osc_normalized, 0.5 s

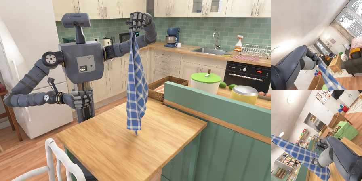R 555 -130 300, 25 97 9, 97 -25 1, 36, tips 15 22 124, 21 72 126, 4 72 125, -12 73 122, -28 74 109. L 641 86 601, 57 -55 -61, -36 50 -79, 0, tips 10 -50 122, 22 -45 124, 4 -55 128, -13 -47 121, -28 -49 109. Base. Camera 1395 -362 679, -78 48 -40, 53 85 -2

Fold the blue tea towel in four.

[0.000, 0.000, 0.000, 0.000, 0.000, 0.000, 0.26, 0.000, 0.000, 0.000, 0.000, 0.000, 0.000, 0.000, 0.000, 0.000, 0.000, 0.000, 0.000, 0.000, 0.000, 0.000, 0.000, 0.000, 0.000, 0.000, 0.000, 0.000, 1.00, 0.000, 0.000, 0.000, 0.000, 0.000, 0.000, 0.000, 0.000, 0.000, 0.000, 0.000, 0.000, 0.000, 0.000, 0.000, 0.000, 0.000, 0.000]
